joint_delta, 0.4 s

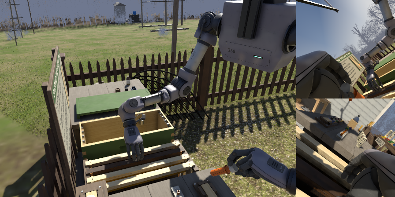R joints 19 8 74 55 -79 -76, 521 -186 66, 7 20 -98, 33 92 21, 36, tips 15 21 124, 23 72 125, 5 72 125, -13 73 122, -34 73 109. L joints 7 43 99 122 -74 -79, 457 245 293, 21 -69 -69, -7 70 -71, 16, tips 15 -31 124, 22 -61 125, 5 -64 125, -12 -43 56, -28 -40 51. Torso joints 606. Base. Camera 956 468 783, -53 -70 -47, -80 61 -1

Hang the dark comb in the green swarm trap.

R512496437504530456491t500504500i499494500m500495500r500494500l501494500 L499500501500500500485t505465485i498520491m500518491r500501501l500501501 B500500500
